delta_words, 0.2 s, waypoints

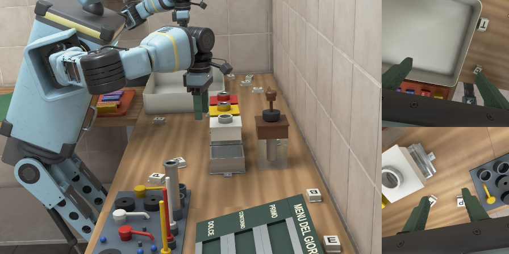R 2 472 1461, 0 100 0, -28 0 -96, 56. L -49 393 2197, 0 100 0, -4 0 -100, 110. Base. Camera 684, -2 33 94, 100 6 0

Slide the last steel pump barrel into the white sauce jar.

R left 17 up 2 near 49 cw 3 L right 0 B500500500
